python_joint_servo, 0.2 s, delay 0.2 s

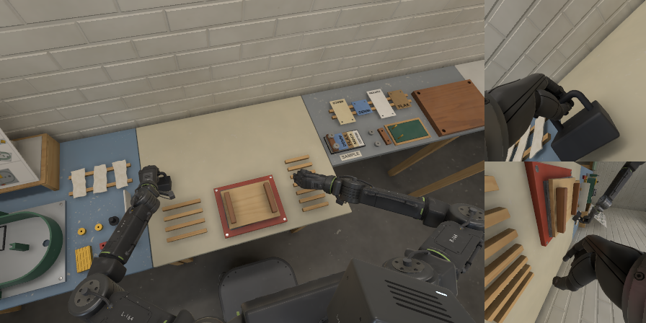R joints 31 72 -68 120 19 -10 -24, 464 -207 928, 79 0 -61, 0 100 0, 22, tips 12 16 104, 13 63 105, 6 37 62, -8 34 55, -18 32 50. L joints 47 56 -73 84 14 -26 66, 613 330 880, 31 -1 -95, -95 5 -31, 0, tips 13 -40 101, 19 -41 104, 4 -33 99, -9 -35 47, -18 -35 43. Torso joints 802. Base. Camera 192 146 1830, 38 -15 -91, -26 -96 5
right.servo_j([0.545, 1.259, -1.191, 2.092, 0.332, -0.180, -0.427])
right.gripper.move(0.022)
right.move_thumb(0.012, 0.016, 0.104)
right.move_index(0.013, 0.063, 0.105)
right.move_middle(0.006, 0.037, 0.062)
right.move_ring(-0.008, 0.034, 0.055)
right.move_little(-0.018, 0.032, 0.050)
left.servo_j([0.818, 0.983, -1.274, 1.461, 0.253, -0.449, 1.154])
left.gripper.move(0.000)
left.move_thumb(0.013, -0.040, 0.101)
left.move_index(0.019, -0.041, 0.104)
left.move_middle(0.004, -0.033, 0.099)
left.move_ring(-0.009, -0.035, 0.047)
left.move_little(-0.018, -0.035, 0.043)
torso.move(0.802)
base.move(0.000, 0.000, 0.000)

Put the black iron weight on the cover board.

right.servo_j([0.529, 1.263, -1.178, 2.097, 0.321, -0.180, -0.420])
right.move_thumb(0.013, 0.016, 0.104)
left.servo_j([0.227, 0.965, -0.702, 1.638, -0.671, -0.394, 1.713])
left.move_thumb(0.018, -0.069, 0.082)
left.move_index(0.013, -0.019, 0.090)
left.move_middle(0.003, -0.025, 0.094)
left.move_ring(-0.009, -0.036, 0.047)
